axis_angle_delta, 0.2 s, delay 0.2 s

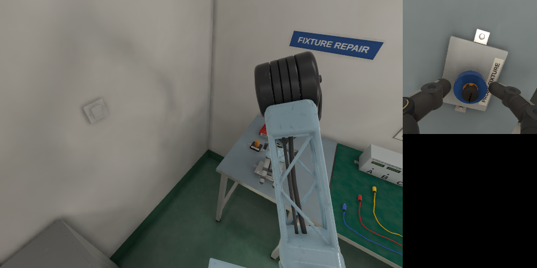R 701 0 53, 0 0 -100, -99 16 0, 58, tips 0 -41 176, 30 125 157, 0 40 178, -30 124 157. Camera 22 224 838, 72 17 -67, 23 -97 0

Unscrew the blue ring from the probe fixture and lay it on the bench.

position: 0.0 -0.1 0.0; rotation: -0.19 0.02 0.98 0.9; gripper: 5.3; thumb: 0.0 0.4 0.0; index: 0.0 0.0 0.0; middle: 0.0 -0.4 0.0; ring: 0.0 0.0 0.0
